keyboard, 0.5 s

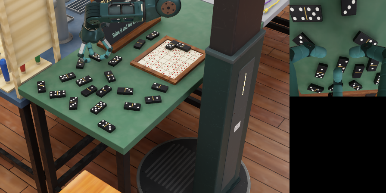R -205 1107 1558, 2 100 -7, 37 -7 -93, 46, tips 0 -31 137, 27 16 137, -27 15 137. Base. Camera 1168, 0 64 77, 100 0 0

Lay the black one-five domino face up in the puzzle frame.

> a85 f4 s36 k2 q34
